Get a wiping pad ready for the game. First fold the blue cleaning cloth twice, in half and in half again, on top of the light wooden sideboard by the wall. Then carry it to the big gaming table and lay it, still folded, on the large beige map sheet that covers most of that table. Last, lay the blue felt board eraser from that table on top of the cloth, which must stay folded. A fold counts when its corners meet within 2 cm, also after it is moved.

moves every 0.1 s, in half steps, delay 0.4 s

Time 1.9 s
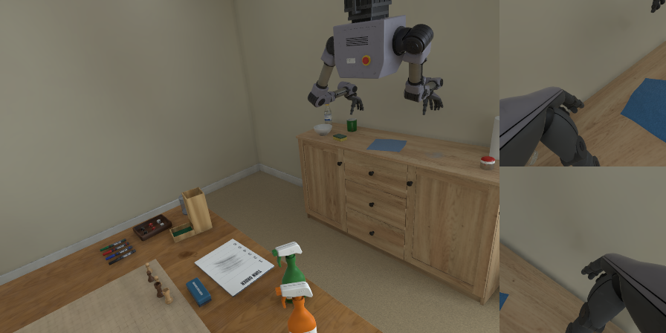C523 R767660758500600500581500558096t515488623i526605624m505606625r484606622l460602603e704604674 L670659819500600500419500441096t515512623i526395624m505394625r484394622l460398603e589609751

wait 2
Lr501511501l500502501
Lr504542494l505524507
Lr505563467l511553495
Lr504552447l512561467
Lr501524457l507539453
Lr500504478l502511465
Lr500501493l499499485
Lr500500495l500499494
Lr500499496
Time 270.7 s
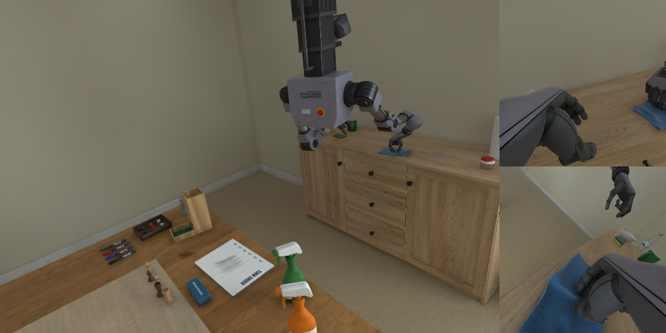C523 R709714742500600500424500566012t515533624i522562625m505559625r489540566l473538560e670644681 L644684787538589477427514433040t515481624i523425625m505426625r489460566l473462559e565670718

Rt500508499i500495500m500494500
Rt500503499i499494500m500494499
Ri499494500m500498499
Ri499493499
R498506496t501511497i500496498m500495498
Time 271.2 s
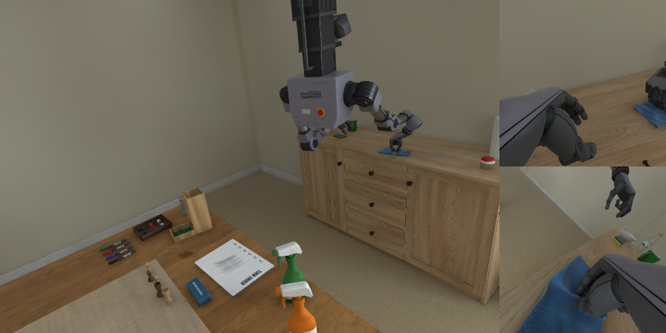C523 R709714742500600500424500566002t515537625i521557625m505552626r489540566l473538560e670643681 L644684787538589477427514433040t515481624i523425625m505426625r489460566l473462559e565670718

Rt503523492i499491496m500489495r500500497l500500498
Rt505534485i499485493m500484491
Rt505536482i499482491m500482489r500500497l500500497
Rr500500497
Rr500500497l500500498
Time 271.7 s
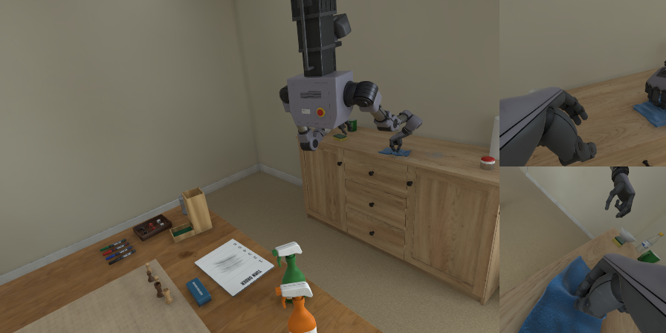C523 R709714742500600500424500566000t514536625i521551626m505551626r489540566l473538560e670644681 L644684787538589477427514433040t515481624i523425625m505426625r489460566l473462559e565670718

Rt505534483r500500497l500500498
Rr500500497l500500498
Rl500500498
R498498500r500501497l500501498
R498490498l500501498
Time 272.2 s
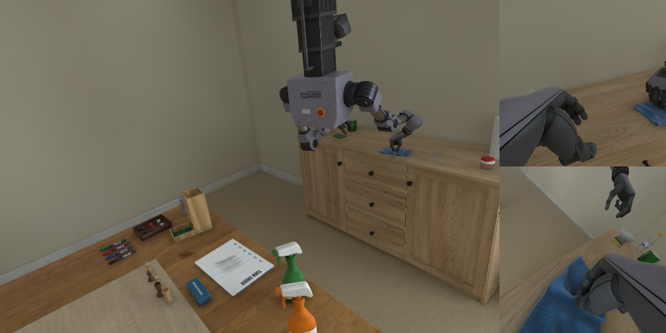C523 R709714742500600500424500566000t515540625i521552626m505550626r489540561l473538556e670644681 L644684787538589477427514433040t515481624i523425625m505426625r489460566l473462559e565670718

R498482498l500501498
R500474498i499482492r500501499l500501498
R500470498
R500470500r500501499l500501499
R500472500r500501499
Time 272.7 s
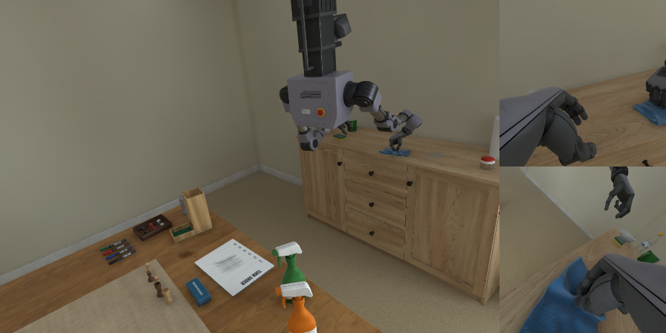C523 R709713742500600500425500566000t515540625i521552626m505549626r488541557l473539553e669644681 L644684787538589477427514433040t515481624i523425625m505426625r489460566l473462559e565671718

R500484500
hold
R500500500
hold
hold
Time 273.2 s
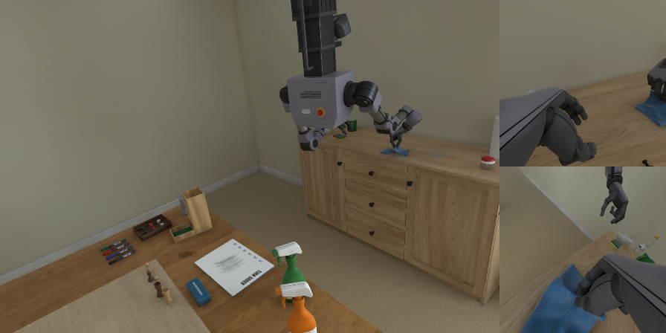C523 R709706742500600500425500566000t515540625i521552626m505549626r488542556l472540551e668647679 L644684787538589477427514433040t515481624i523425625m505426625r489460566l473462559e565670718

hold
R500478498498502498500
R502456498
R504446496498500498500
R508446495496500498500
R515450491493500493500
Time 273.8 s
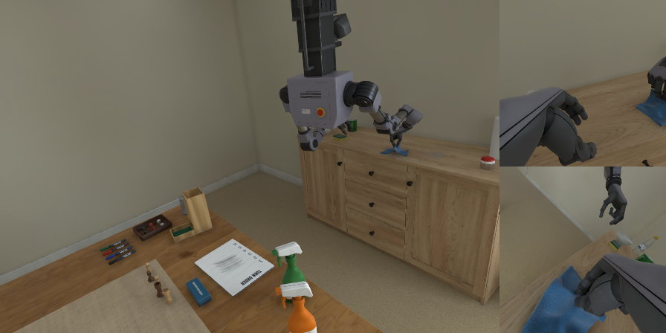C523 R709705742500600500425500566000t515540625i521552626m505549626r488543555l472540551e668647679 L644684787538589477427514433040t515481624i523425625m505426625r489460566l473462559e565670718

R519456486489500489500
R524464482485502485500
R528474478482504480500
R532478475478504476500
R534480473478502476500
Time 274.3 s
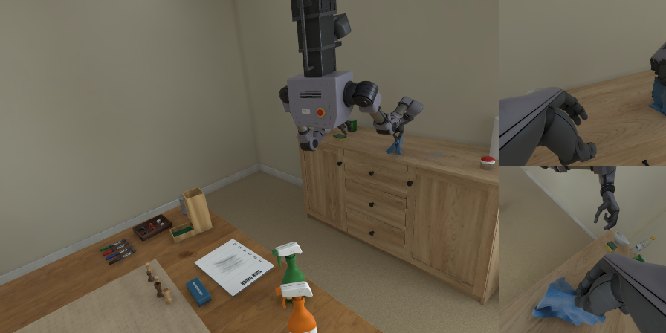C523 R711691740505600496425506566000t515540625i521552626m505549626r488543555l472540551e668647679 L644684787538589477427514433040t515481624i523425625m505426625r489460566l473462559e565670718

R534484475480502478500
R528488478483502483500
R515492487
R504496496496500496500
hold
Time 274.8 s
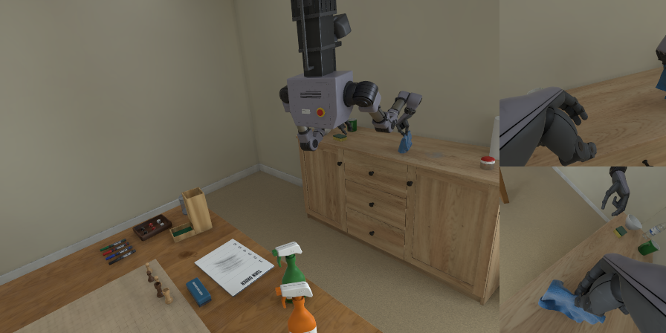C523 R721684733523595478431532565000t515541625i521552626m505549626r488543555l472540551e667645682 L644684787538589477427514433040t515481624i523425625m505426625r489460566l473462559e565670718

hold
hold
hold
hold
hold
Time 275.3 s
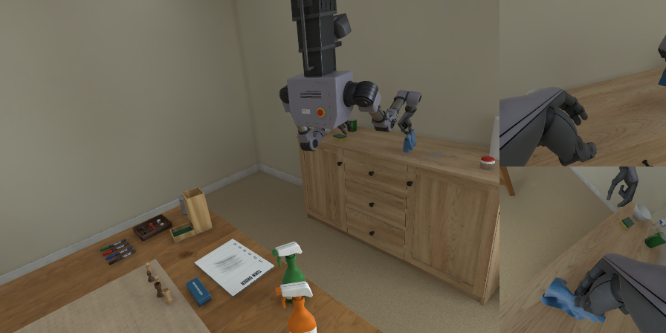C523 R724682730529592472434540563000t515541625i521552626m505549626r488543555l472540551e667644683 L644684787538589477427514433040t515481624i523425625m505426625r489460566l473462559e565670718

hold
hold
hold
hold
hold
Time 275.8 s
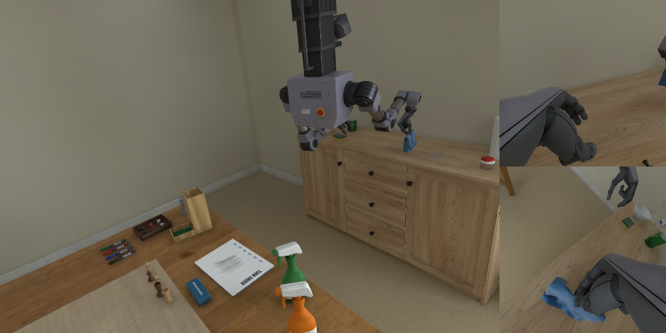C523 R724682730529592472434540563000t515541624i521552626m505549626r488543555l472540551e667644683 L644684787538589477427514433040t515481624i523425625m505426625r489460566l473462559e565670718

hold
hold
hold
hold
hold
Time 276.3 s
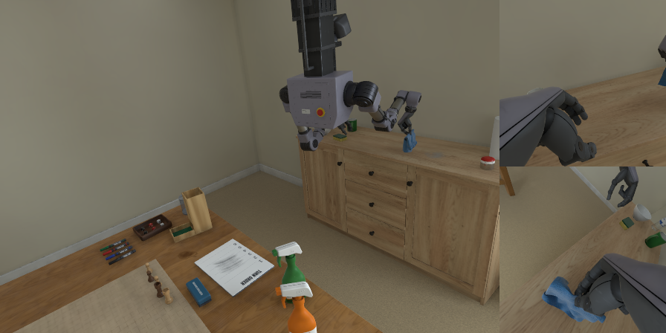C523 R724682730529592472434540563000t515541625i521552626m505549626r488543555l472540551e667644683 L644684787538589477427514433040t515481624i523425625m505426625r489460566l473462559e565670718

hold
hold
hold
hold
hold
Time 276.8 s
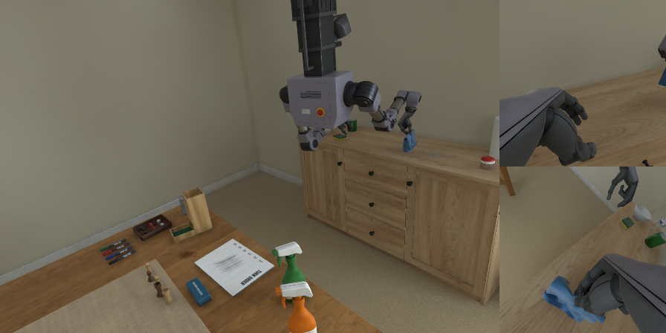C523 R724682730529592472434540563000t515541625i521552626m505549626r488543555l472540551e667644683 L644684787538589477427514433040t515481624i523425625m505426625r489460566l473462559e565670718

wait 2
B504500502
B515500510
B528500519
B533500523
B527500518
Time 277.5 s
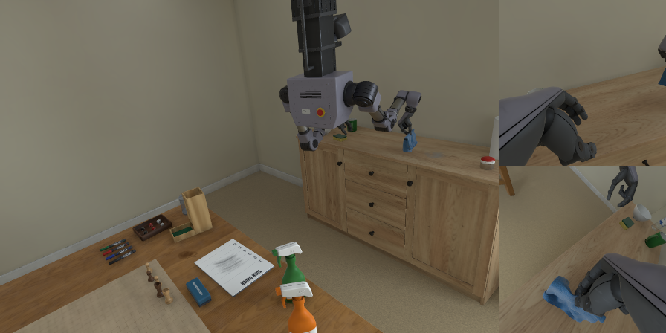C523 R724682730529592472434540563000t515541625i521552626m505549626r488543555l472540551e667644683 L644684787538589477427514433040t515481624i523425625m505426625r489460566l473462559e565670718

hold
hold
hold
hold
hold
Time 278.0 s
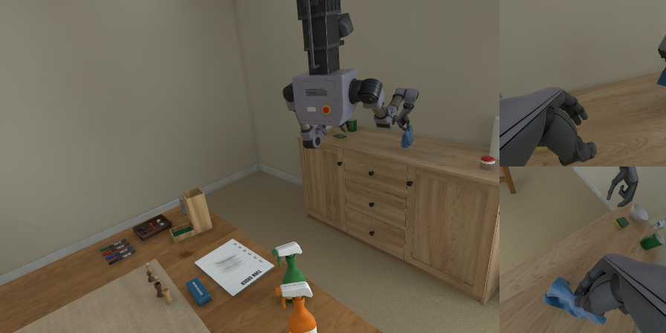C523 R728682748531592474430540559000t515541625i521552626m505549626r488543555l472540551e674644698 L645684801540589480431514429040t515481624i523425625m505426625r489460566l473462559e570670727

hold
hold
hold
hold
hold
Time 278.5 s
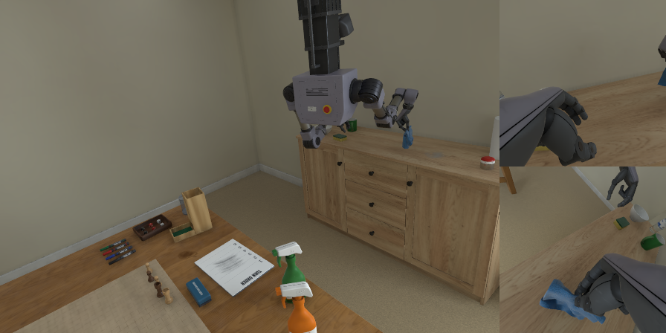C523 R728682748531592474430540559000t515541625i521552626m505549626r488543555l472540551e674644698 L645684800540589480431514429040t515481624i523425625m505426625r489460566l473462559e571670727

R497498492499512508500
R495496484501524518500
R496496480500528520500
R496498480498528520500
R494498479500528522500
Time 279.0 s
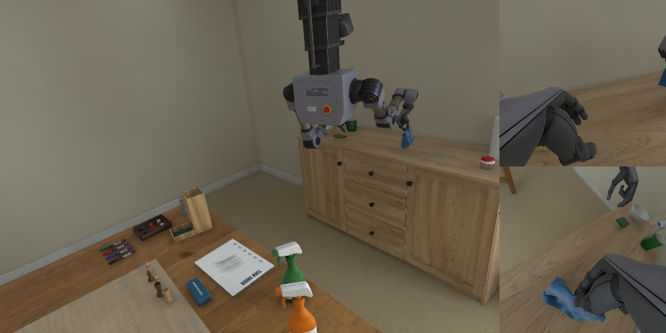C523 R728682748531592474430540559000t515541624i521552626m505549626r488543555l472540551e674644698 L645684800540589480431514429040t515481624i523425625m505426625r489460566l473462559e571670727

R496496478500530522500
R496496478500530520500
R494496479500528520500
R494498479500528522500
R496498478500530522500
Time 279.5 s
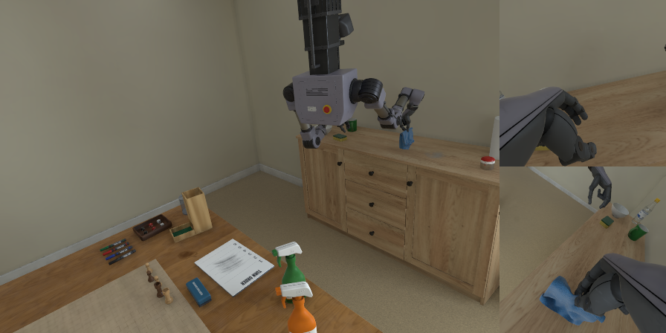C523 R726681743507595469440529575000t515541624i521552626m505549626r488543555l472540551e679645692 L645684800540589480431514429040t515481624i523425625m505426625r489460566l473462559e571670727

R496498478500530522500
R494500477500528520500
R494498477500528520500
R494498477500528522500
R494498477500530522500
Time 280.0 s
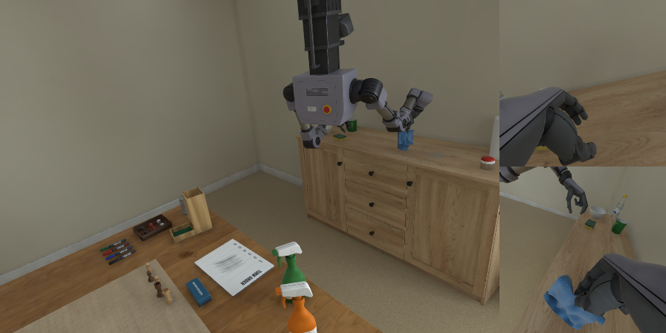C523 R723680737481594471458519589000t515541624i521552626m505549626r488543555l472540551e684648682 L645684800540589479431514429040t515481624i523425625m505426625r489460566l473462559e571670727

R494498477498530522500
R494500475500530522500
R494500475500528520500
R494500475500528520500
R494500477500528522500
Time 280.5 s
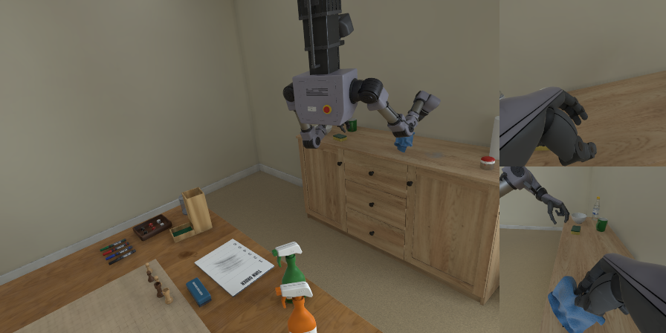C523 R721680732456588479480513597000t515541624i521552626m505549626r488543555l472540551e688652669 L645684800540589479431514429040t515481624i523425625m505426625r489460566l473462559e571670727

R492500477500528522500
R492500475500530520500
R492500475500530520500
R492500475500528520500
R492498477500528522500
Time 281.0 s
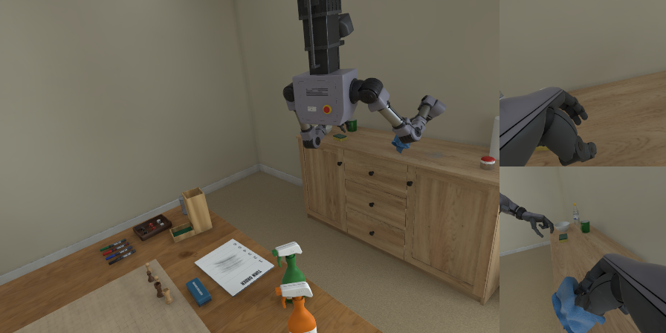C523 R718679726436577493504512599000t515541624i521553626m505549626r488543555l472540551e689654653 L645684800540589479431514429040t515481624i523425625m505426625r489460566l473462559e571670727

R492500475500530522500
R492500473500530520500
R492500475500528520500
R495500486
R498500496500506504500
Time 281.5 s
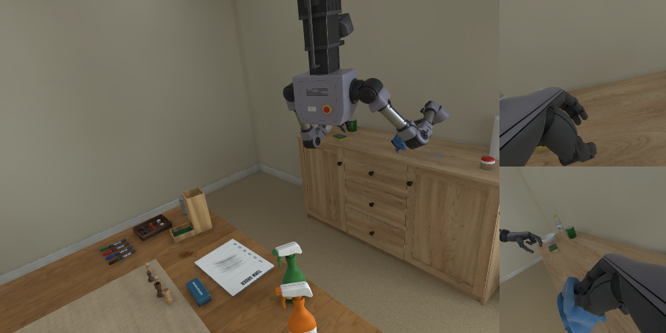C523 R715678720424563512527515595000t515541624i521553626m505549626r488543555l472540551e689654634 L645684800540589479431514429040t515481624i523425625m505426625r489460566l473462559e571670727

hold
hold
hold
hold
hold
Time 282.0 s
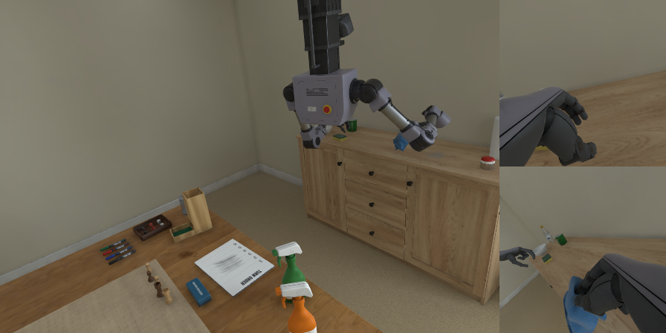C523 R713678716420553527542520588000t515541624i521553626m505549626r488543555l472540551e688651620 L645684800540589480431514429040t515481624i523425625m505426625r489460566l473462559e571670727

hold
hold
hold
hold
hold
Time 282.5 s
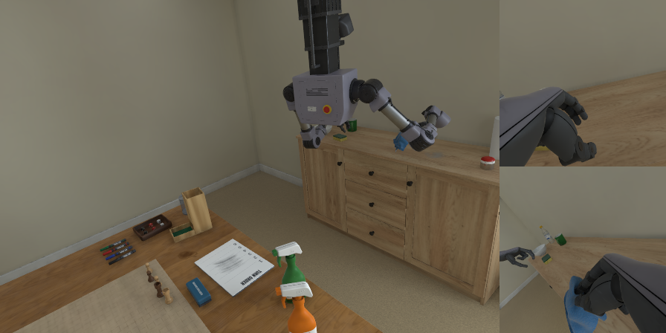C523 R714678716420553527542520588000t515541624i521553626m505549626r488543555l472540551e687651620 L645684800540589480431514429040t515481624i523425625m505426625r489460566l473462559e571670727

hold
hold
hold
hold
hold
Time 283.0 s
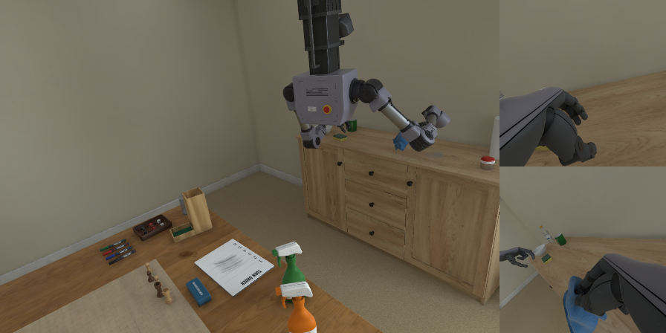C523 R714678716420553527542520588000t515541624i521553626m505549626r488543555l472540551e687651620 L645684800540589480431514429040t515481624i523425625m505426625r489460566l473462559e571670727

hold
hold
hold
hold
R513498509507502513500 L524504496500508498500
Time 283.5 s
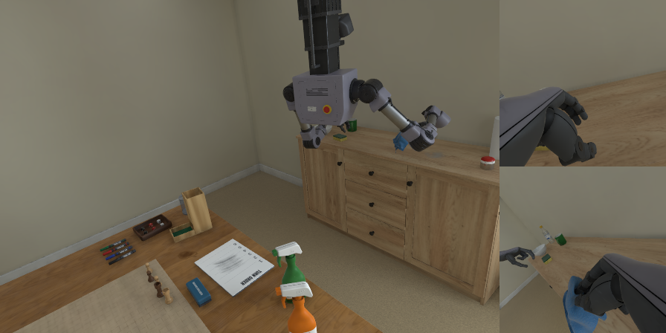C523 R714678716420553527542520588000t515541624i521553626m505549626r488543555l472540551e687651620 L645684800540589480431514429040t515481624i523425625m505426625r489460566l473462559e571670727

R526496520516504523500 L549508494500516496500
R534494527520506528500 L565510493500522494500
R532494527520506526500 L565510491500522494500
R530496525518504526500 L563512491500522494500
R532494525518504528500 L565512489500524494500
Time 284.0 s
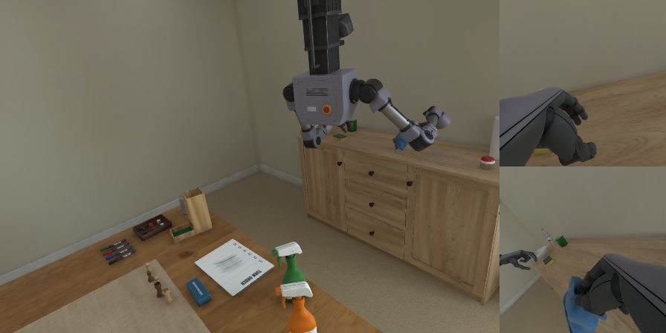C523 R715678717417547529542519589000t515541624i521553626m505549626r488543555l472540551e688651622 L648685800540589478429515431040t515481624i523425625m505426625r489460566l473462559e572670727

R532494527520506528500 L569510492501524492500
R528496526518506526500 L567510491501522492500
R528496524518506526500 L565512491500522494500
R526496522516504523500 L565510491500522494500
R517496513511502515500 L557508493500518494500
